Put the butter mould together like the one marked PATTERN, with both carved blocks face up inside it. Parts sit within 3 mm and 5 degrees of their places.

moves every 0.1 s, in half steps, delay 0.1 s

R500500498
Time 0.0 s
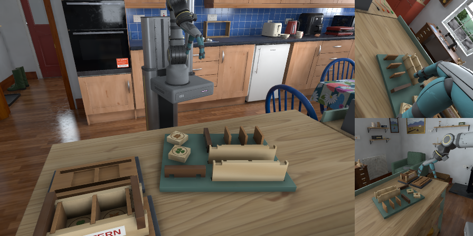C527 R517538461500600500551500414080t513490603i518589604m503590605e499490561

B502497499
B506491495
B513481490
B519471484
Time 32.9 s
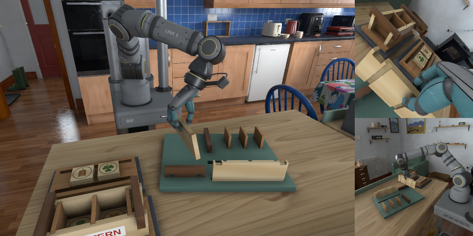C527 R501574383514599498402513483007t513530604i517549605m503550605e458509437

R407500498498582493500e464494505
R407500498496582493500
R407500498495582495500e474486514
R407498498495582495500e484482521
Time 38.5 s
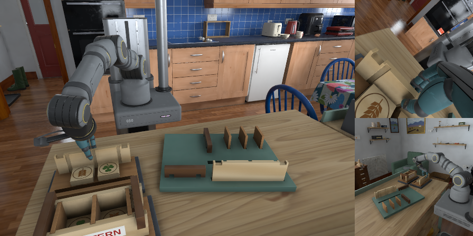C527 R439589375504600506473495596019t512524604i517555605m504556605e449528424

R534426497500466500500t500493500m500507500
R549440496498444501500
R551460495498428501500
R549478496498420501500e535450534
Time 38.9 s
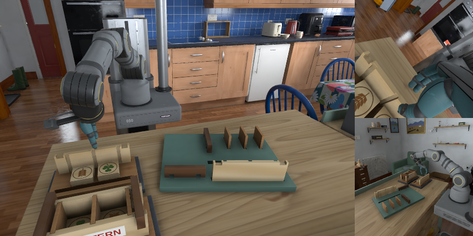C527 R445579375502600506449496586033t512517604i517562605m504562605e455521428

R547486496498416499500e528450536
R544492497498416499500e522450541
R544492497498416499500t500499500e519448544
R544494497498416499500
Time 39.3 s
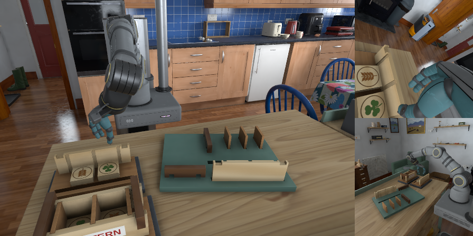C527 R452577374500600506418496557033t512517604i517562605m504563605e458515432

R544494497498416499500
R544498497498416499500
R542498497498416499500
R542498497499416498500
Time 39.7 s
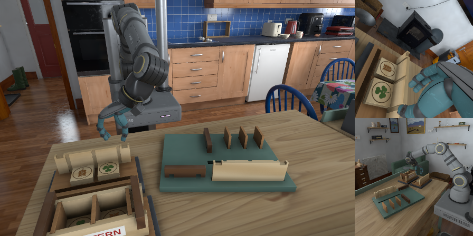C527 R461576373497600504400497505034t512516604i517562605m504563605e461505442

R542498497499416498500
R544498497499416498500
R544500497499416498500
R542500497499416498500
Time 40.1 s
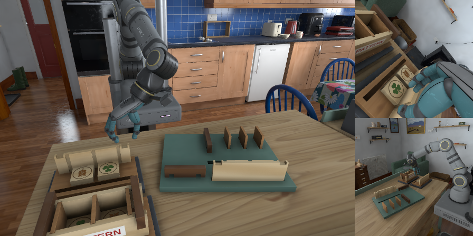C527 R467576373497600502407498463034t512516604i517562605m504563605e461500449

R542500497499416496500
R542500497499416496500
R543500495501416496500
R543502495501416498500
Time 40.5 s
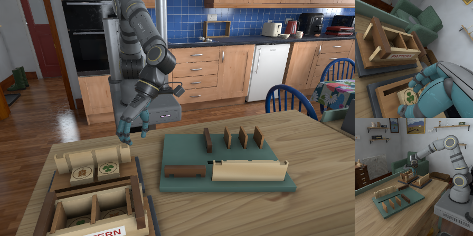C527 R475576372498600500440499420034t512516604i517562605m504563605e458495458

R545502495501416498500
R555502496501416496500
R570502494501420496500
R602502490501442498500e499512473
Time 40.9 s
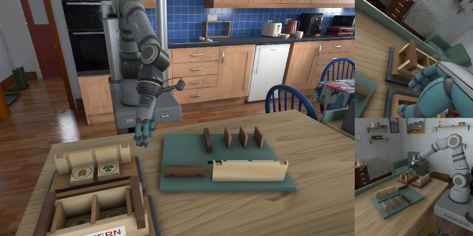C527 R483577372499600500479500402034t512516604i517562605m504563605e457494461

R632504487501466498500
R655504485
R663506485
R663506485
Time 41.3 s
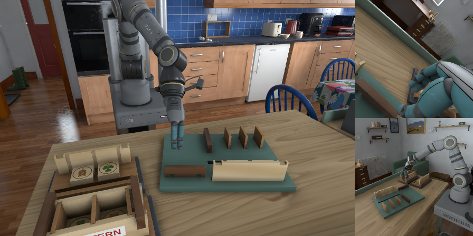C527 R504577370500600501500501400034t512516604i517562605m504563605e458497455

R663508485498500499500
R661512486
R656518487
R639526489
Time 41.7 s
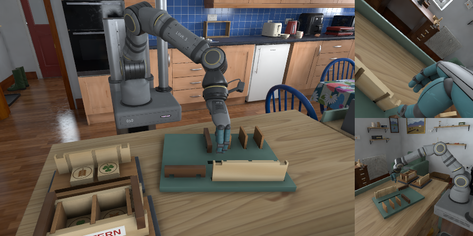C527 R535579367500600500499500400034t512516604i517562605m504563605e475510442

R617532489
R579538492
R545538495
R518528496
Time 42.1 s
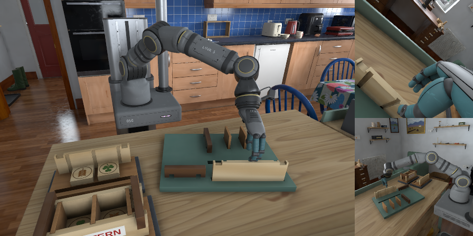C527 R551586366499600500499500400034t512516604i517562605m504563605e487523438

hold
hold
hold
hold
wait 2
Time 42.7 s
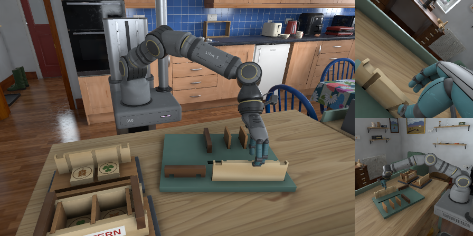C527 R552587366500600500500500400034t512516604i517562605m504563605e488524438

R498498501
hold
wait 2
R496514499t500502500i500498500m500497500
R496530499t500504500i500495500m500495500
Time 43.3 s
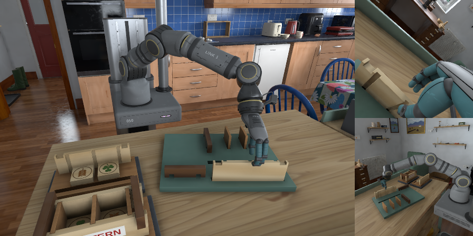C527 R552588366500600500500500400033t512516604i517562605m504562605e488524438

R496542499e501516490
R498540499t500504500i500495500m499495500
R498528499t500503500i500495500m499495500
Rt500503500i500495500m500495500
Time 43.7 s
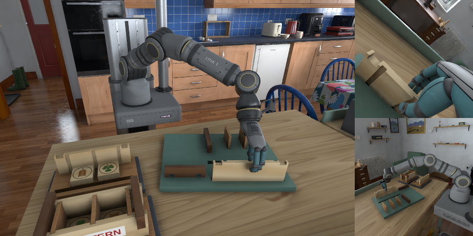C527 R552594366500600500500500400022t512521604i517556605m503556605e488526437

Rt500503500i500495500m500495500
Rt500503500i500495500m500495500
Rt500504500i500495500m500495500
Rt500504500i500496500m500496500
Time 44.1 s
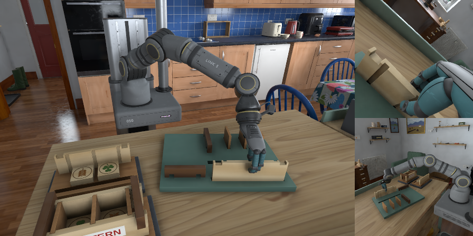C527 R552595366500600500500500400013t513524604i517550605m503550605e488526436

Rt500504500
Rt500502500m500499500
Rt500504499i500497499m500498499
R498496499t501509497i500493497m500496498
R498478499t501513496i500491497m500495498
R496454501t501512496
